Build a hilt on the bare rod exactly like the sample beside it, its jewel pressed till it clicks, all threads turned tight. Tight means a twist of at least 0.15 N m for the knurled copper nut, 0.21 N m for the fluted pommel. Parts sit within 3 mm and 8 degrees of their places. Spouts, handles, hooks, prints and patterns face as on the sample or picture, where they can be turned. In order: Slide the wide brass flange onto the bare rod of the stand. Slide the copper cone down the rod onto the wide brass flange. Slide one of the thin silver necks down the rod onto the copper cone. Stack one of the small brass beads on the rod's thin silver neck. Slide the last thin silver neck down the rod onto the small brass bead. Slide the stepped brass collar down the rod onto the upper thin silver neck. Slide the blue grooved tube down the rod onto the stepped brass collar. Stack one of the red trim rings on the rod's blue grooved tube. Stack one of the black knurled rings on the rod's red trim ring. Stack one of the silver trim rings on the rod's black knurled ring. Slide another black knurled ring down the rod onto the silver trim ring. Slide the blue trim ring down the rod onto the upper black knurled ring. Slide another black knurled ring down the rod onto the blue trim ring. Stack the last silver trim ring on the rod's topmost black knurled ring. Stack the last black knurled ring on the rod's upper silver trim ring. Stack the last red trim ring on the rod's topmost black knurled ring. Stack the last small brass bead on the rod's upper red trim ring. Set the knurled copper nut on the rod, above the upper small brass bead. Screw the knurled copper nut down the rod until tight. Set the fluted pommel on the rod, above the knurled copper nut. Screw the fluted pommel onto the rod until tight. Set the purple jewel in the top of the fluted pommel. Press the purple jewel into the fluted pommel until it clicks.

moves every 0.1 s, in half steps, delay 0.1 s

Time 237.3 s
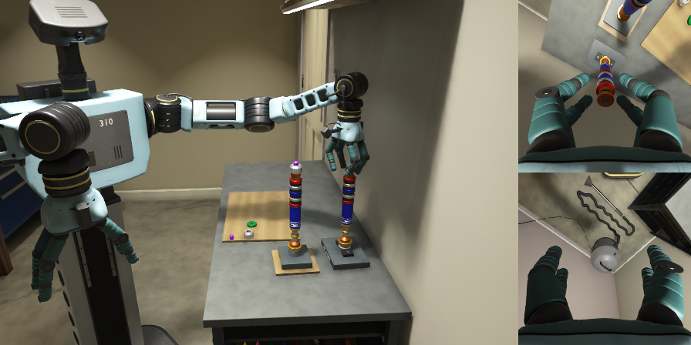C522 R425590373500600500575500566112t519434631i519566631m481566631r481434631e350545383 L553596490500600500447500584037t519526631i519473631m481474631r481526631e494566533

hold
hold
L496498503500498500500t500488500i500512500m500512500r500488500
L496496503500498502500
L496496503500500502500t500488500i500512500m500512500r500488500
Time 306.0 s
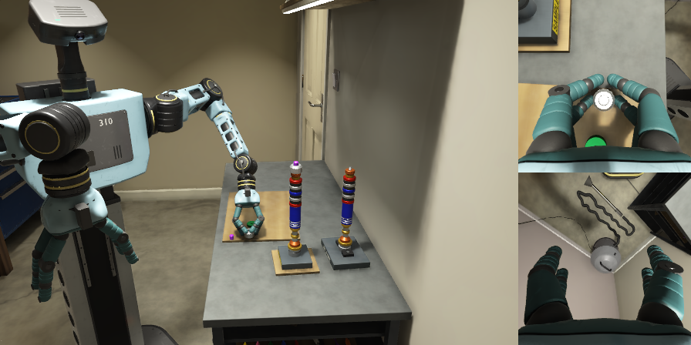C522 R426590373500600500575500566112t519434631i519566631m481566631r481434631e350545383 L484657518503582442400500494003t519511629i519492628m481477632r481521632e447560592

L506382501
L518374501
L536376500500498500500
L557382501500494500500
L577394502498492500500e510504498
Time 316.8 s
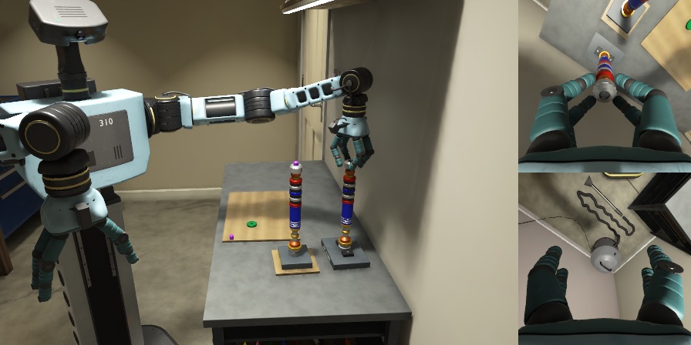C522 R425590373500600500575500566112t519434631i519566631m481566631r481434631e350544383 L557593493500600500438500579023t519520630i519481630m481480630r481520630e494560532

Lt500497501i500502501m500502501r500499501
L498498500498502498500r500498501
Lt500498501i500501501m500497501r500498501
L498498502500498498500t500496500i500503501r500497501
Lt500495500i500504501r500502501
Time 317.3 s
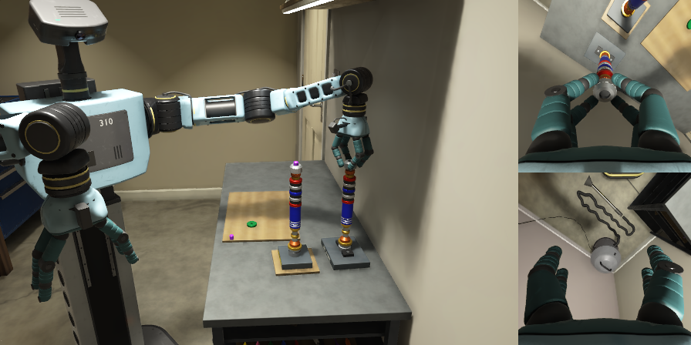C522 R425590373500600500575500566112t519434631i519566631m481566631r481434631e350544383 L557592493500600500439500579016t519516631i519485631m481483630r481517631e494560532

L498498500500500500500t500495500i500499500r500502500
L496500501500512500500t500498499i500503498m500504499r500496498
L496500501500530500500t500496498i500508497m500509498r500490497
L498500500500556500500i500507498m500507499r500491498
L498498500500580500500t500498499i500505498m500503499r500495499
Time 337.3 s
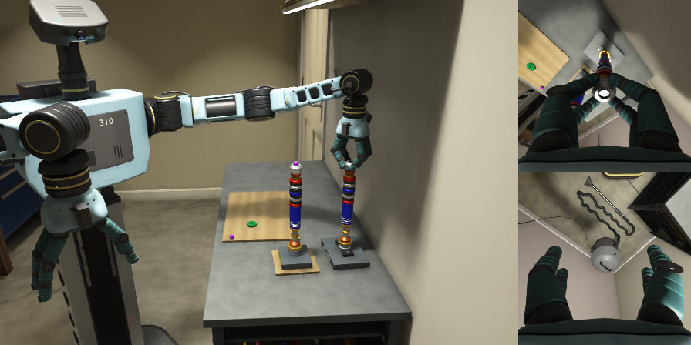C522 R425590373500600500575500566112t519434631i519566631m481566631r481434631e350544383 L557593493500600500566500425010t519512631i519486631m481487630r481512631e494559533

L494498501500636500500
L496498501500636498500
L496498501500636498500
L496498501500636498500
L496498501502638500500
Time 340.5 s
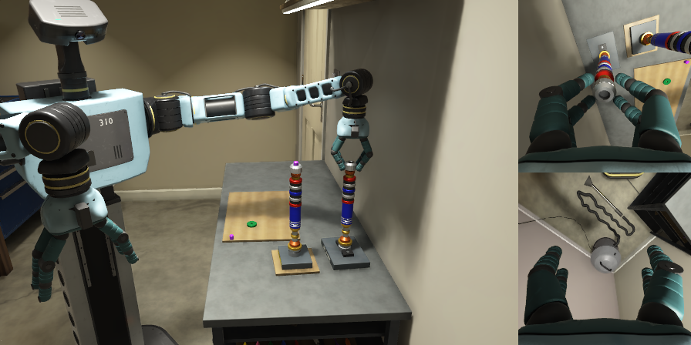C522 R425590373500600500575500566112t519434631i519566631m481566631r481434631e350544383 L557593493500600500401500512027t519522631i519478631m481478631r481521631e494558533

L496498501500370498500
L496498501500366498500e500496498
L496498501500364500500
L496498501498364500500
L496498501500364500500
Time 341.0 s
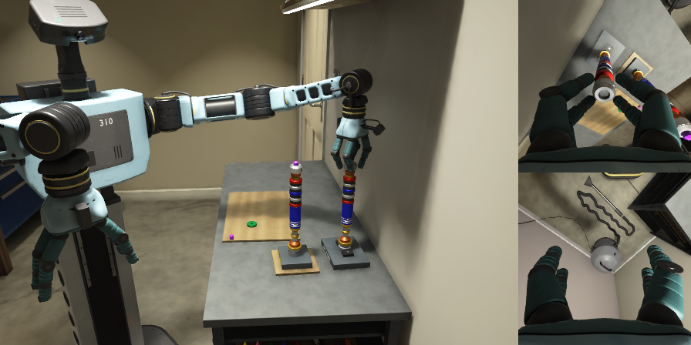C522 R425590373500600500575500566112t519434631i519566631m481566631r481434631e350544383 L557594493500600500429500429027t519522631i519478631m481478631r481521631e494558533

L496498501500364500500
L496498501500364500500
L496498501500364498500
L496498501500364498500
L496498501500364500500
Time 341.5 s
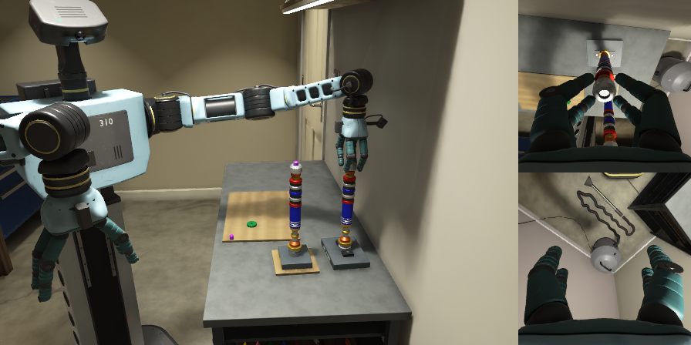C522 R425590373500600500575500566112t519434631i519566631m481566631r481434631e350544383 L557593493500600500520500402027t519522631i519478631m481478631r481521631e494558533

L496498501500364500500
L496498501500364500500
L496498501500364500500
L496498501500364500500
L496498501500364500500
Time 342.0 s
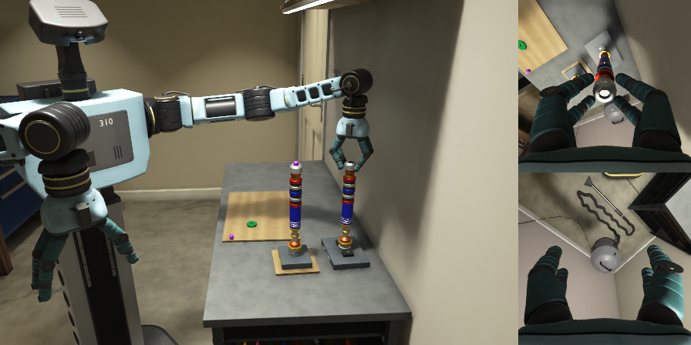C522 R425590373500600500575500566112t519434631i519566631m481566631r481434631e350544383 L557593493500600500593500463027t519522631i519478631m481478631r481521631e494559533

L496498501500362498500
L496498501500362498500
L496498501500364500500
L496498501498364500500
L496498499498364500500
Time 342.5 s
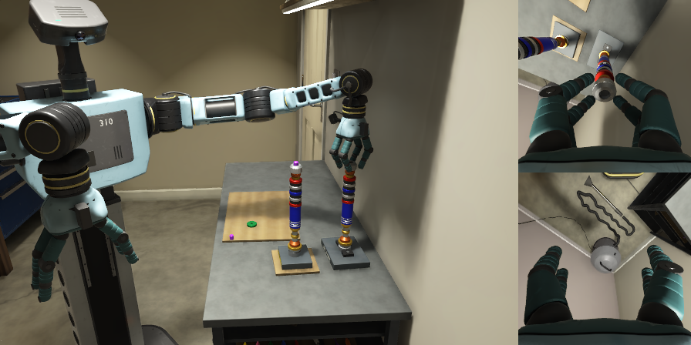C522 R425590373500600500575500566112t519434631i519566631m481566631r481434631e350544383 L557593493500600500582500558027t519522631i519478631m481478631r481521631e494559533

L496498501500364500500
L496498501500364500500
L494498501500368500500
L496498501500374500500
L496498501500390500500
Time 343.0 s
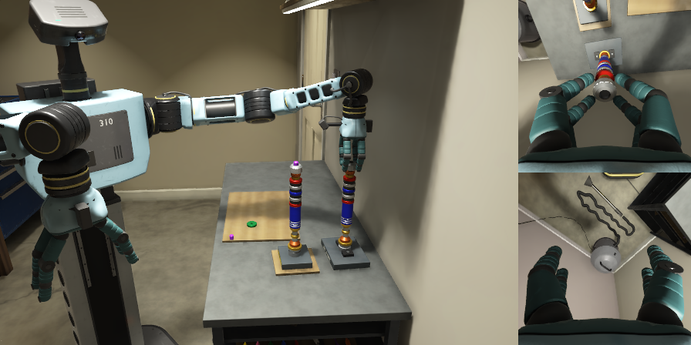C522 R425590373500600500575500566112t519434631i519566631m481566631r481434631e350544383 L557593493500600500498500600027t519522631i519478631m481478631r481521631e494560532

L496498501500412500500
L496498501500440498500
L496498501500466498500
hold
hold
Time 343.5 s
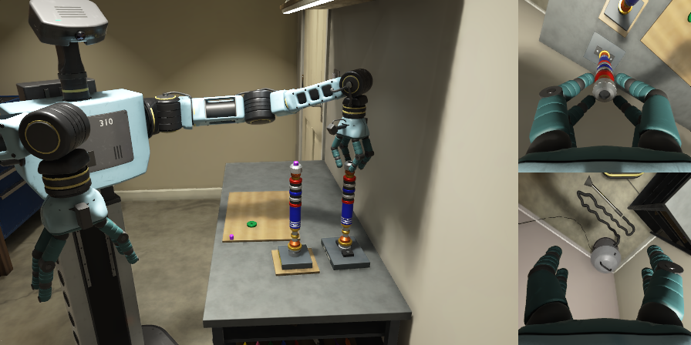C522 R425590373500600500575500566112t519434631i519566631m481566631r481434631e350544383 L557594493500600500442500581027t519522631i519478631m481478631r481521631e494560532

hold
hold
L496496501498502500500t500496500i500504500m500504500r500496500
hold
L496496501498500500500t500496500i500504500r500496500
L496498499500498500500t500496500i500504500m500504500r500496500
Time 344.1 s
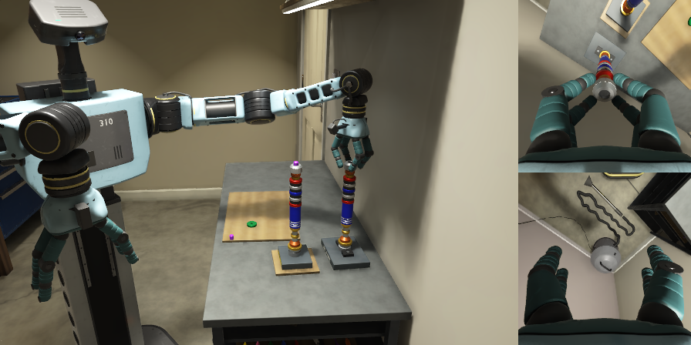C522 R425590373500600500575500566112t519434631i519566631m481566631r481434631e350544383 L557593493500600500441500581021t519518631i519481631m481481631r481518631e494560532

Lt500496500i500504500r500496500
L496498501500504500500t500496500i500504500m500504500r500496500
L496498501500522500500t500496500i500504500m500504500r500501500
L496498501500542500500t500501500i500504500m500499500
L496498501500568500500t500499499i500503499m500502499r500496499
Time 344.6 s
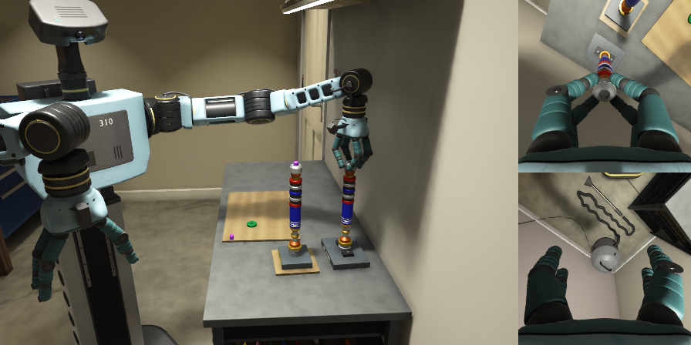C522 R425590373500600500575500566112t519434631i519566631m481566631r481434631e350544383 L557593493500600500446500584012t519514631i519485631m481485631r481516631e494560532

L496498501500592500500t500496498i500507497m500507497r500491497
L496498501500612500500i500506498m500506498r500492498
L496498501500626498500i500506497m500506498r500492497
L496498501500632498500t499495499i500507497m500507498r500491497
L496498501500634498500i500508497m500508498r500490497
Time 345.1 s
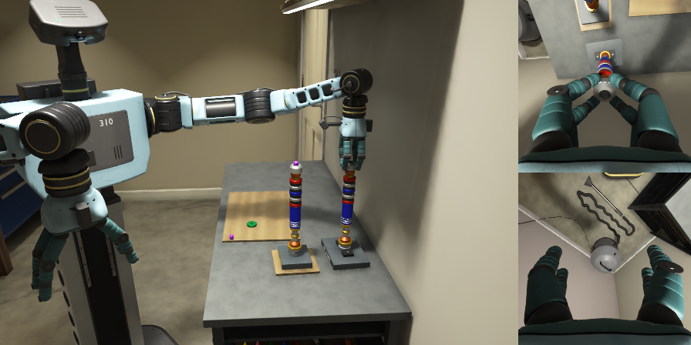C522 R425590373500600500575500567112t519434631i519566631m481566631r481434631e350544383 L557593493500600499515501599010t519513630i519487630m481486630r481515631e494560532

L496498501500636500500m500508497
L496498499500636500500
L496498499500636500500
L496498499500636498500
L496498499500636498500
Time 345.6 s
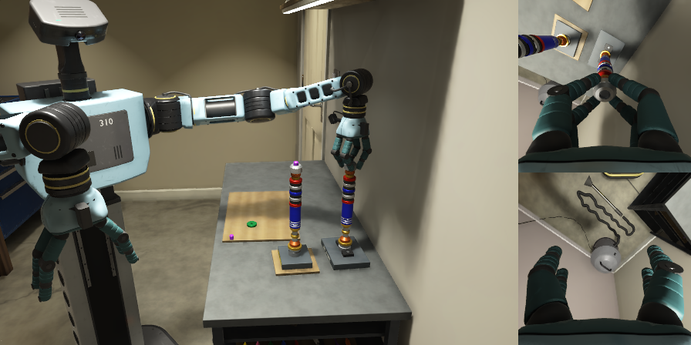C522 R425590373500600500575500567112t519434631i519566631m481566631r481434631e350544383 L557593493499600499590501543009t519512631i519487630m481486630r481514631e494559533

L496498499500636498500
L496498499502636498500
L496498499500636498500
L496498499500636500500
L496498499500638500500
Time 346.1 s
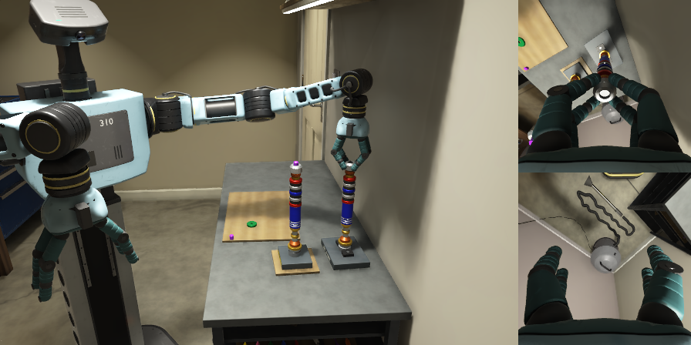C522 R425590373500600500575500567112t519434631i519566631m481566631r481434631e350544383 L557593493500600499586500448009t519512631i519487630m481486630r481514631e494559533

L496498499500638498500
L496498499500636498500
L494498499500636498500
L494498499500636500500e498492498
L494498499500636500500
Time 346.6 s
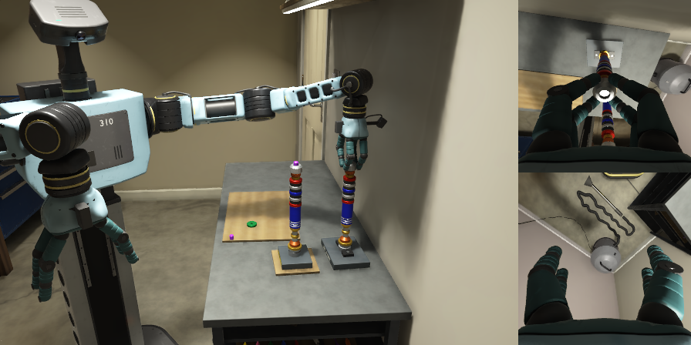C522 R425590373500600500575500566112t519434631i519566631m481566631r481434631e350544383 L557594493500600500504500400009t519512631i519487630m481486630r481513631e494559533

L494498501500636500500
L496498501500636498500
L496498501500636498500
L496498501500636498500
L496498501500636500500
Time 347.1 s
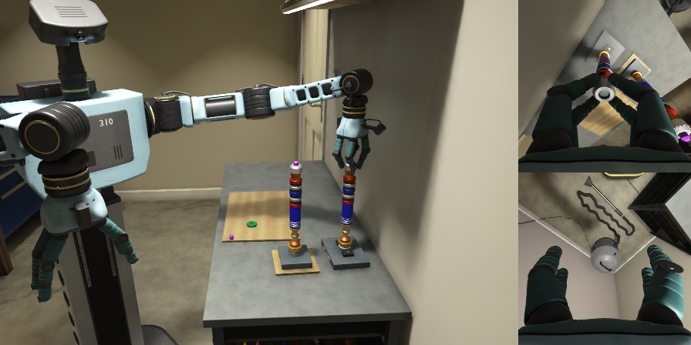C522 R425590373500600500575500566112t519434631i519566631m481566631r481434631e350544383 L557594493500600500419500442009t519512631i519487631m481486630r481513631e494557533

L496498501500630500500
L496498501500620500500
L496498501500598500500
L496498501500576500500
L496498501500546500500
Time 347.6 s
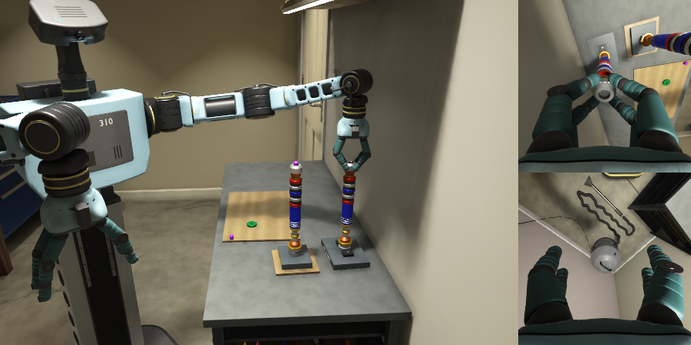C522 R425590373500600500575500566112t519434631i519566631m481566631r481434631e350544383 L557594493500600500403500523009t519512631i519487631m481486630r481513631e494557533

hold
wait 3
Lt500496498
Lt500499499i500504498m500504498r500495498
Lt500505500i500497500m500498500r500502499
Lt500509501i500492501m500494501r500507500
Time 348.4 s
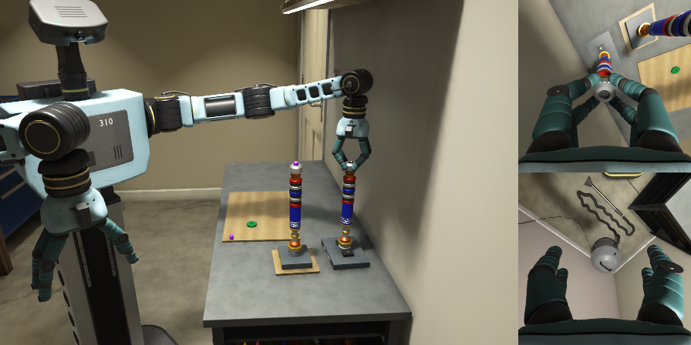C522 R425590373500600500575500566112t519434631i519566631m481566631r481434631e350544383 L557594493499600500407500537010t519513630i519487631m481485630r481514631e494557533

Lt500509501i500492501m500493501r500508500
Li500493501m500494501r500507501
Lt500502500i500497500m500497500r500503500
hold
L496498501500498498500
L496498501500482500500
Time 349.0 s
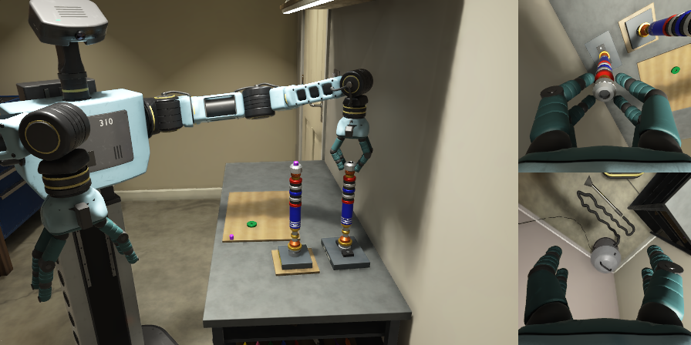C522 R425590373500600500575500566112t519434631i519566631m481566631r481434631e350544383 L557594493499600500407500537027t519522631i519479631m481478631r481522631e494557533

L496498501500462500500
L496498501500432500500
L496498499500408500500
L496498501500388500500
L496498501500376500500
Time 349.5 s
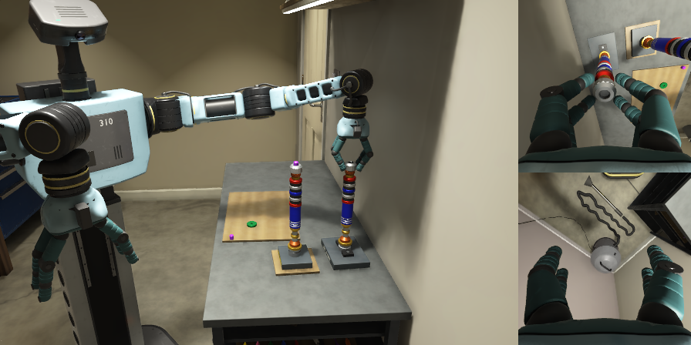C522 R425590373500600500575500566112t519434631i519566631m481566631r481434631e350544383 L557594493500600500400500505027t519522631i519479631m481478631r481522631e494557533

L496498501500368500500
L496498501500364500500
L496498501500364500500
L496498501500364500500
L496498501500364500500
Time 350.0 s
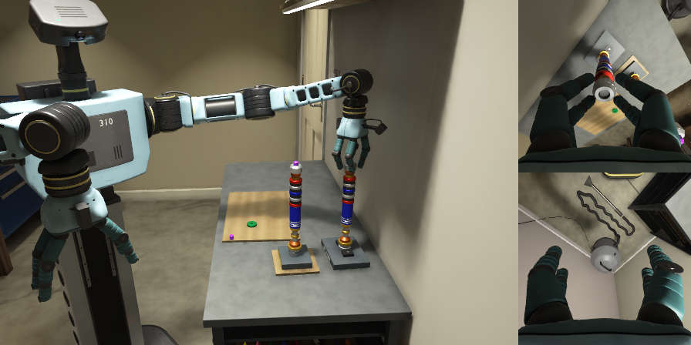C522 R425590373500600500575500566112t519434631i519566631m481566631r481434631e350544383 L557594493500600499437499422027t519522631i519479631m481478631r481522631e494558533

L496498501500364500500
L496498501500364500500
L496498501500364500500
L496498501500364500500
L496498501500364500500
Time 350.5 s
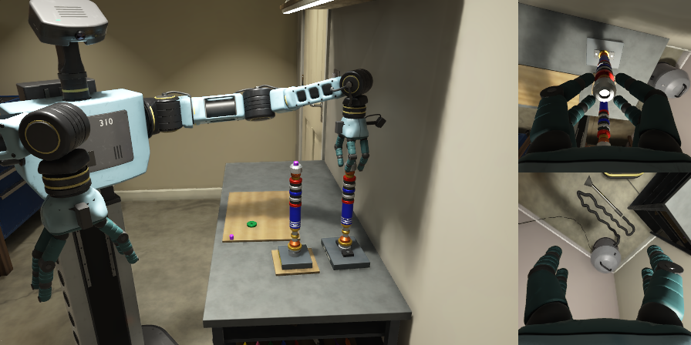C522 R425590373500600500575500566112t519434631i519566631m481566631r481434631e350544383 L557594493500600499530499405027t519522631i519479631m481478631r481522631e494559533

L496498499500364500500
L496498499500364500500
L496498499500364502500e499494492
L496498501500364502500
L496498501500364500500
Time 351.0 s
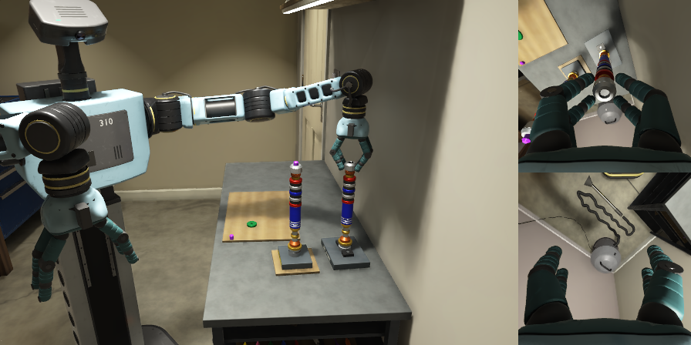C522 R425590373500600500575500566112t519434631i519566631m481566631r481434631e350544383 L557594493500600500596500473027t519522631i519479631m481478631r481522631e494559533

L496498501500362500500
L496498501500362500500
L496498501500364500500
L496498501500364500500
L496498501500364500500
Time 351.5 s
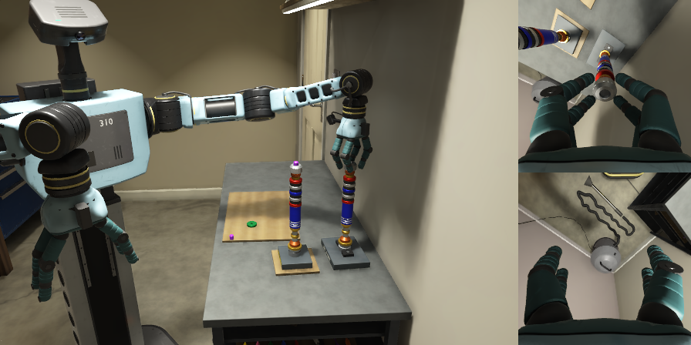C522 R425590373500600500575500566112t519434631i519566631m481566631r481434631e350544383 L557594493500600500576500566027t519522631i519479631m481478631r481522631e494559533

L496498501500364500500
L496498501498366500500
L496498501498370500500
L496498501500380500500
L496498501500400500500
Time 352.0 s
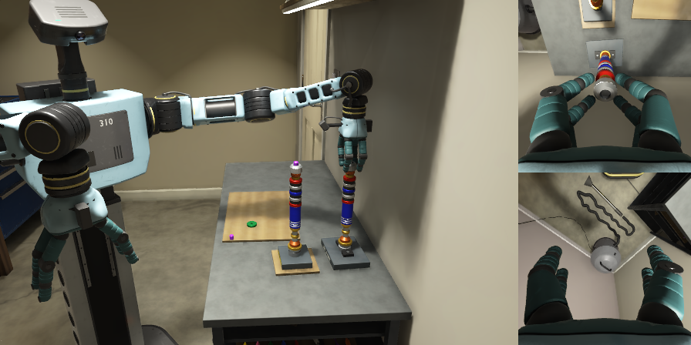C522 R425590373500600500575500567112t519434631i519566631m481566631r481434631e350544383 L557594493500600500488500599027t519522631i519479631m481478631r481522631e494560533

L496498501500424500500
L496498501500454500500
hold
hold
hold
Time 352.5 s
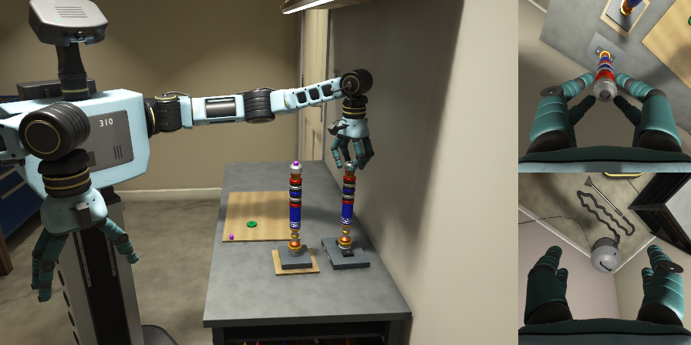C522 R425590373500600500575500566112t519434631i519566631m481566631r481434631e350544383 L557594493500600500441500581027t519522631i519479631m481478631r481522631e494560532

hold
L494498503t500495500i500505500m500505500r500496500
hold
Lt500495500i500505500r500496500
L496498501500498500500t500495500i500505500m500504500r500496500
L496498501500500500500t500495500i500505500m500504500r500496500
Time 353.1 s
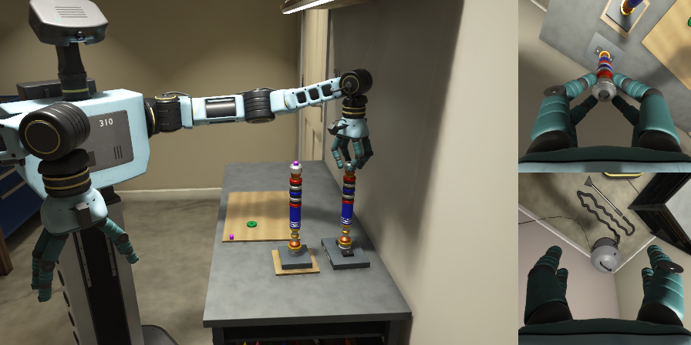C522 R425590373500600500575500566112t519434631i519566631m481566631r481434631e350544383 L557594493500600500440500580018t519517631i519483631m481483631r481518631e494560533

L496498501500506500500t500495500i500503500m500505500r500496500
L496498501500522500500t500499500i500500499m500499500r500496500
L496498501500542500500t500497499i500506498m500504499r500496499
L496498501500570500500t500494497i500511495m500509496r500492496
L496498501500594500500t500496498i500509497m500508497r500494497
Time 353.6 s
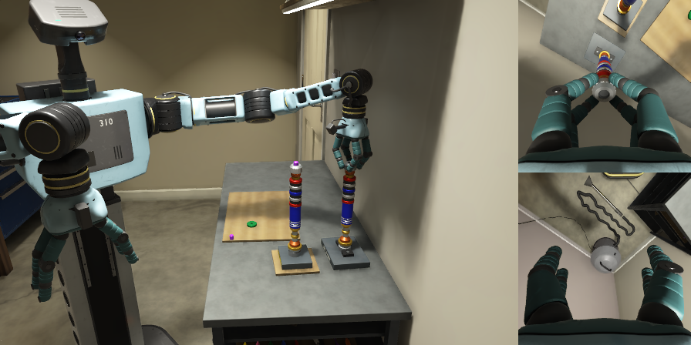C522 R425590373500600500575500567112t519434631i519566631m481566631r481434631e350544383 L557594493500600500449500586012t519513631i519485631m481484631r481515631e494560533

L496498501500616500500
L496498501500628498500t499496499i500508498m500507498r500494498
L496498501500636498500t499495498i500509497m500508497r500492497
L496498501500640500500
L496498501500640500500
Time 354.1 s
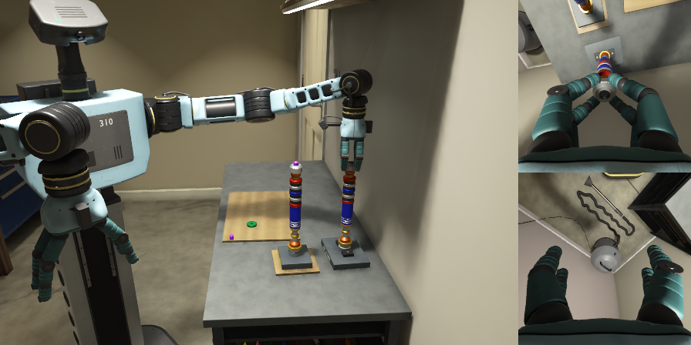C522 R425590373500600500575500566112t519434631i519566631m481566631r481434631e350544383 L557594493500600500527500596009t519512631i519487631m481486631r481514630e494560533

L496498501500640500500
L496498501500640498500m500508497
L496496501500642498500
L496496501500642498500
L496498501500640500500
